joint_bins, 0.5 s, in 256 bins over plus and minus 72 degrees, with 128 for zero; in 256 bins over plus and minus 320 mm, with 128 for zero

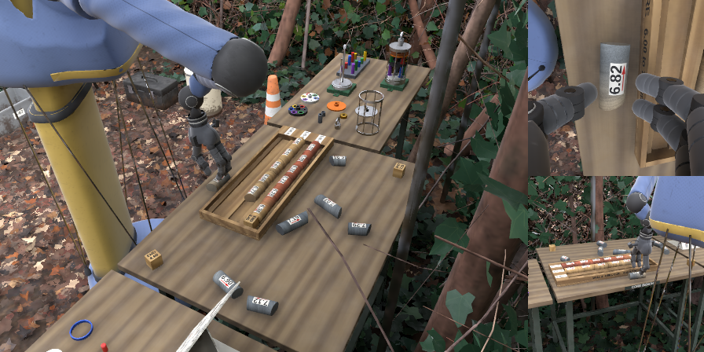R joints 76 34 -128 134 -74 -49 -134, 399 -215 62, 18 -12 -98, 81 -54 21, 39, tips 0 -32 177, 15 30 178, -15 30 178. Torso joints 865. Base. Camera 605 -1410 953, -3 79 -61, 100 1 -4

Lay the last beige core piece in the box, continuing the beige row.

124 129 128 123 133 125 121 65 128 128 128 128 128 128 128 128 128 128 128 128 128
